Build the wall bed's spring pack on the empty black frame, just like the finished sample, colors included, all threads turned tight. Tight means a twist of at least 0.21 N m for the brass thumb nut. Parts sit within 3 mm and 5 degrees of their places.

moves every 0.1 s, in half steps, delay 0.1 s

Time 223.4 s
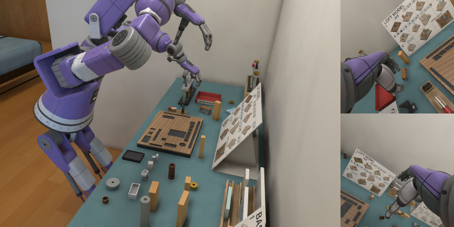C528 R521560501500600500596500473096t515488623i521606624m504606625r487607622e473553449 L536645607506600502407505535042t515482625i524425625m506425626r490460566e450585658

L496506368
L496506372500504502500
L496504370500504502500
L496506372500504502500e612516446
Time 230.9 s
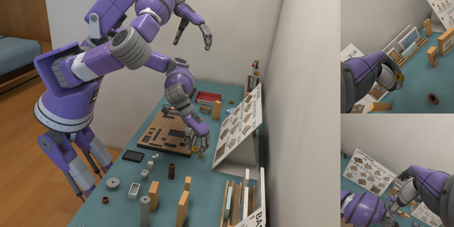C528 R521560501500600500596500473096t515488623i521606624m504606625r487607622e473553449 L531650477501600499413501549023t515473624i524435626m506436625r490457556e514604565

L500500630502494502500t501482495i499511497m500509497e514504622
L502498628500494502500t501483495i499509497m500508497e504500624
L502500630t501484496m500507498e494496626
L502498630502496502500t501485496e482492625
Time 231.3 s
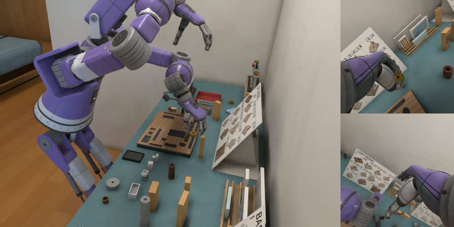C528 R521560501500600500596500473096t515488623i521606624m504606625r487607622e473553449 L531650504501600499411501545023t514473624i524435625m506436626r490457556e515604591

L500500630502494502500t501486497i499508498m500506498e472490625
L502500632502494502500e460486627
L502500630502494502500t501487497i499507498e450482626
L502498628500494500500
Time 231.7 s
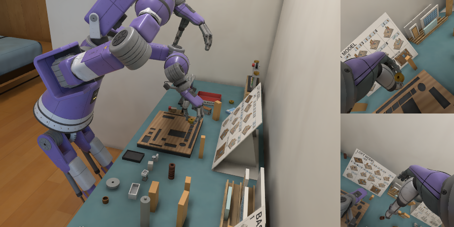C528 R521560501500600500596500473096t515488623i521606624m504606625r487607622e473553449 L531649534500600500409500541023t514474624i524435625m506436626r490457556e507601618

L500498628t501488497i499506498
L502496628500496502500t502489498m500505498
L502496630502494502500
L502498628502494500500
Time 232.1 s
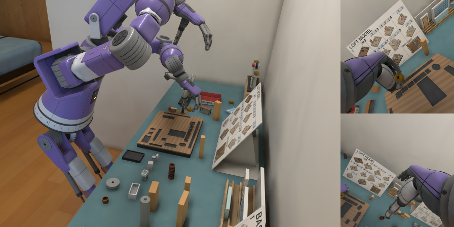C528 R521560501500600500596500473096t515488623i521606624m504606625r487607622e473553449 L531649558500600500408500538024t515474625i524435625m506437626r490457556e488596641

L502498626500494500500
L502498628500494502500
L502496632500494502500
L502496628500496500500
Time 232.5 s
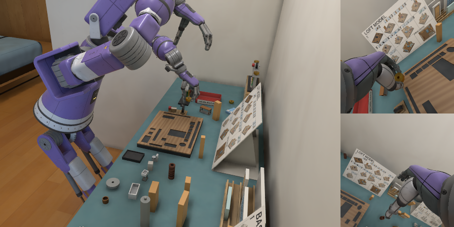C528 R521560501500600500596500473096t515488623i521606624m504606625r487607622e473553449 L531648585500600500406500535024t515474625i524435625m506437626r490457556e465587655

L502496628500494500500e405468525
L502496630500494500500t500490497i499505499m500504498
L502496626500494500500
L502500628502494500500
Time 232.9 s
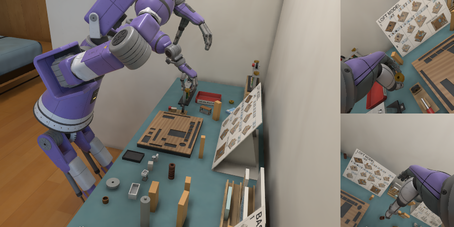C528 R521560501500600500596500473096t515488623i521606624m504606625r487607622e473552449 L531647612500600499405500531024t515474624i524435625m506436625r490457556e447580658

L502498626502494500500t501487497i498507498m500505498e452484502
L502496612t502482495i498510497m500508497e462496501
L501496592500498500500t502479494i498511497m499509496e474502501
L500498564500498500500m499510496e486500500
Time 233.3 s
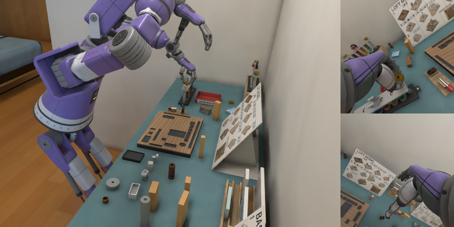C528 R521560501500600500596500473096t515488623i521606624m504606625r487607622e473553449 L531647636500600500404500528023t515474624i524435625m506437625r490457556e439579658

L501500542e492500500
L501500520m500509497e496500500
Le498500500
Lt502481495m500508497
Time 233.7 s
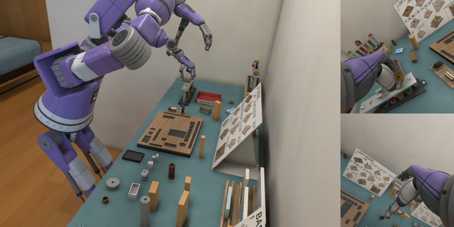C528 R521560501500600500596500473096t515488623i521606624m504606625r487607622e473552449 L531647641500600500404500527023t515473624i524435625m506437625r490457556e438579658

hold
Lt502483495i499509497m500507497
Lt502484496
Lt502486497i499508498m500506498
hold
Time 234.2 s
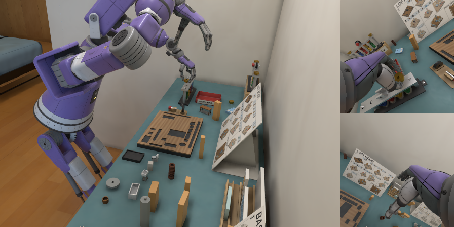C528 R521560501500600500596500473096t515488623i521606624m504606625r487607622e473552449 L531647641500600500404500527023t515474624i524435625m506437625r490457556e438579658

Lt501486497
Lt501487497i498507498m500505498
Lt501489497i498506498m500504498
L500504494t501490497
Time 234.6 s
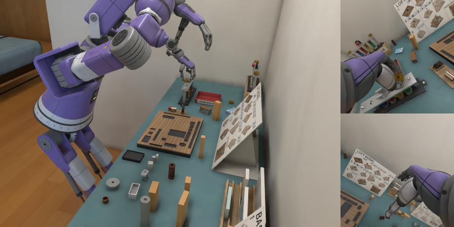C528 R521560501500600500596500473096t515488623i521606624m504606625r487607622e473552449 L531647641500600500404500527023t515474625i524435626m506437626r490457556e438579658

L498508488t501490498
L495516482t501488497i499507498m500505498
L493520478t501481495i499510497m500507497
L495522482t502479494i499511497m500509497
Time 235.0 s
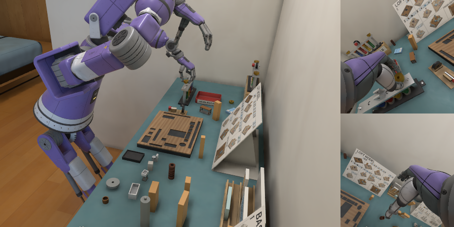C528 R521560501500600500596500473096t515488623i521606624m504606625r487607622e473552449 L530650638500600500404500527023t515474624i524435625m506437625r490457556e439578658

L498522492
L500516498
L500510500t502481495i498510497m499508497
Lt502483495i498509497m499507497
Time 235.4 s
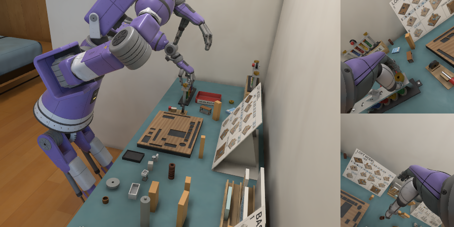C528 R521560501500600500596500473096t515488623i521606624m504606625r487607622e473552449 L530653637500600500404500527023t515474624i524436625m506437625r490457556e440578658

Lt501484496m500506498
Lt501485497i499508498m500505498
Lt501486497
L500500500500502500500i499507498
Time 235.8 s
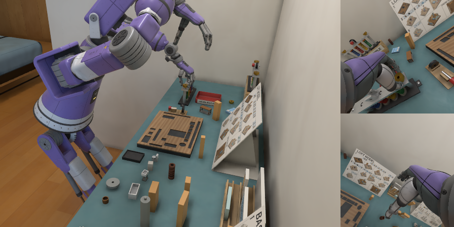C528 R521560501500600500596500473096t515488623i521606624m504606625r487607622e473552449 L530654637500600500404500527023t515474625i524435625m506437626r490457556e440578658

L502502500500520500500t501487497m500504498
L502502500500540500500t501489498i499506499m500503499
L502502502500562500500t500491498i499505499m500502499e520532501
L502502500500580500500
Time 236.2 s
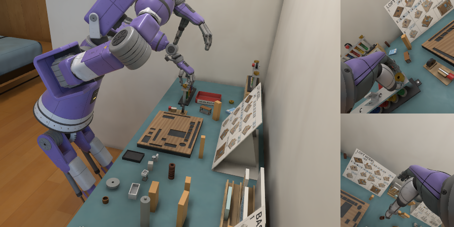C528 R521560501500600500596500473096t515488623i521606624m504606625r487607622e473553449 L530654637500600500411500545023t516474625i524435626m506437625r490457556e442582659

L502502498500592500500t498492498
L502502498500598500500t498493498i499505498m500501499r500500501
L502502500500600500500t498492498
L500502500500600500500t499491498m500502500
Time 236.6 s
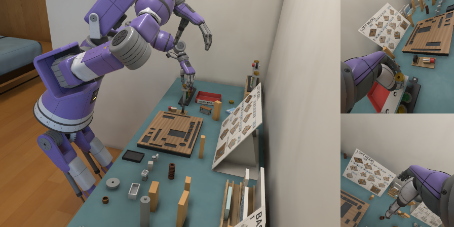C528 R521560501500600500596500473096t515488623i521606624m504606625r487607622e473553449 L530654636500600500457500590024t516474625i524435625m506437625r490457556e455587657

L500502498500602500500t499487497i499508498m500505499
L500502498500602502500t500481495i498512497m500508498
L500502500502602502500t500480494m500508497r500500499
L500502500502600502500t500482495m500507497
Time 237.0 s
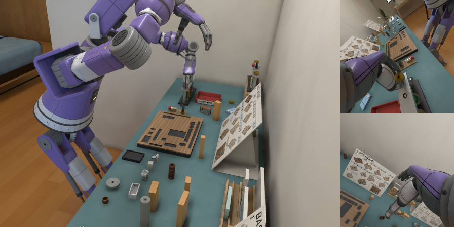C528 R521560501500600500596500473096t515488623i521606624m504606625r487607622e473553449 L530654636501600499537500593022t515473624i524434626m506437626r490457557e473589651

L500502500502586502500t500485496i499510498m500506498e561498466
L500500500502566500500t500487497i499509498m500505498
L500500502502540500500t499488497m500504498
L500502502502518502500t499491498i499508498m500504498
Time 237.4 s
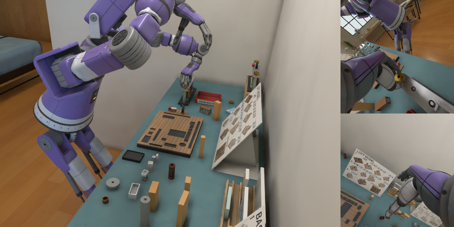C528 R521560501500600500596500473096t515488623i521606624m504606625r487607622e473552449 L530654636500600499576500565022t515472624i524434626m506437626r490457556e482589646

Lt499494498i499507498m500503499
Lt499495499i499506498m500503499
Lt500495499i499505499r500500501
L500502502500498500500t500498500i500502500m500501500
L500502504500496500500t500499500i500500501m500500499r500500499
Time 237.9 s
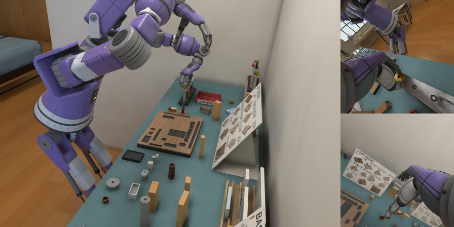C528 R521560501500600500596500473096t515488623i521606624m504606625r487607622e473552449 L530654636500600500577500563024t515473624i524434626m506436626r490457556e482589646

L500502504502492500500t500501500i500499500m500499500r500500499
L498502504502492500500t500502500i500499500m500498500
L498502502500478500500t500503500i500498499m500498500
L500502502500460500500t500504500i500496500m500496500
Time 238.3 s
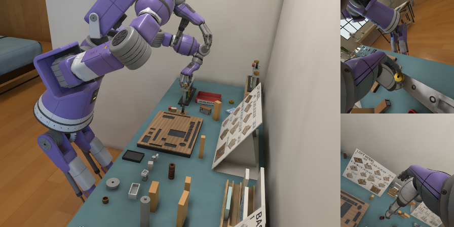C528 R521560501500600500596500473096t515488623i521606624m504606625r487607622e473552449 L530654636500600500574500567027t514475625i525432626m506434626r490457556e481589647

L500500502500432500500t500506499i499494499m500492499r500502505
L500500500500408500500t501504500r500503506
L498500502500394500500i499498500m500496500r500502508
L498498500500388498500r500500506
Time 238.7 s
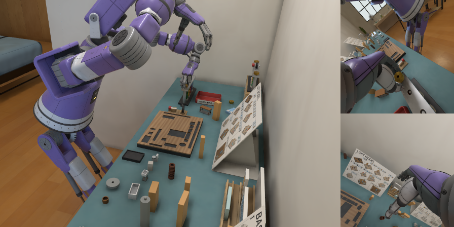C528 R521560501500600500596500473096t515488623i521606624m504606625r487607622e473552449 L530654636499600501520499598039t515480624i524426625m506426625r490460562e469588653

Re500500500 L498498500500388498500i500501500m500501500e395494533
L500498500498388498500r500500502
L500500498498394498500
L498500500500396500500
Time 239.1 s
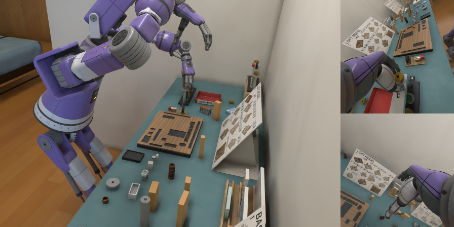C528 R521560501500600500596500473096t515488623i521606624m504606625r487607622e473553449 L530654637499600501443499582039t515480625i524427625m506427625r490460566e449587658

L500500500500408498500
L500498500500424498500
L500498498500434498500
L500500498500438498500
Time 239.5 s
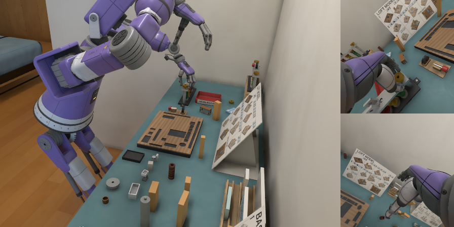C528 R521560501500600500596500473096t515488623i521606624m504606625r487607622e473552449 L530654637499600501409499542039t515480625i524427625m506427625r490460566e440580659

L500500496498438498500
L500500498498436500500
L500500500500436500500
L500500500500428500500
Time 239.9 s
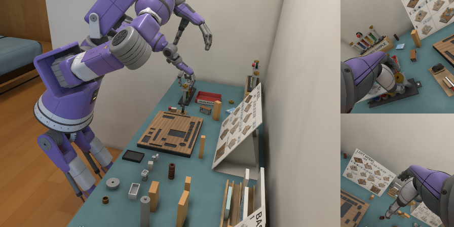C528 R521560501500600500596500473096t515488623i521606624m504606625r487607622e473552449 L530654636499600500400499499039t515480625i524427625m506427625r490460566e440578658

L502500500500412500500
L502500500502396500500
L502500500502388500500
L502498500502396500500
